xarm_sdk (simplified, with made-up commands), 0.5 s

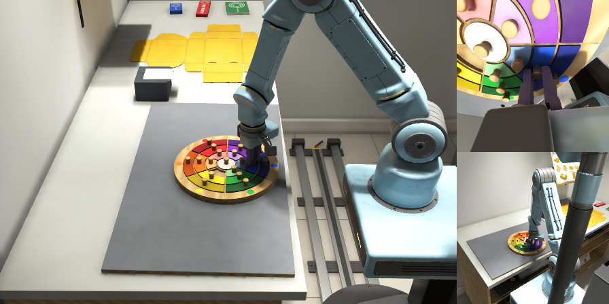R 427 -126 54, 0 0 -100, -76 -66 0, 13. Base. Camera 468 958 859, 2 -81 -58, -100 -2 0
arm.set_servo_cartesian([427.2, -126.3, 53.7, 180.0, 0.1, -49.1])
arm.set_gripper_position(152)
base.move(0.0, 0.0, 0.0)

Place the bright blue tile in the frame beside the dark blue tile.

arm.set_servo_cartesian([427.1, -126.3, 53.6, 180.1, 0.0, -49.1])
arm.set_gripper_position(329)
base.move(0.0, -0.1, 0.0)
